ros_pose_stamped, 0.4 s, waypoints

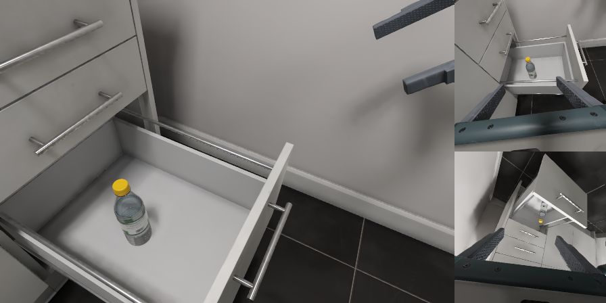R 689 -245 485, 33 75 -58, -94 32 -12, 128. L 523 356 414, 64 -38 -66, -57 -82 -8, 128. Camera 395 130 672, 65 -25 -72, -31 -95 4
right_pose: {position: {x: 0.6895, y: -0.2453, z: 0.4850}, orientation: {x: -0.539, y: 0.705, z: 0.221, w: 0.404}}
right_gripper: {position: 0.1280}
left_pose: {position: {x: 0.5232, y: 0.3564, z: 0.4138}, orientation: {x: 0.865, y: -0.290, z: 0.400, w: 0.086}}
left_gripper: {position: 0.1280}

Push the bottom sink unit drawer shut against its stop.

right_pose: {position: {x: 0.6894, y: -0.2452, z: 0.4739}, orientation: {x: -0.539, y: 0.705, z: 0.221, w: 0.404}}
left_pose: {position: {x: 0.5230, y: 0.3564, z: 0.4027}, orientation: {x: 0.865, y: -0.290, z: 0.400, w: 0.086}}
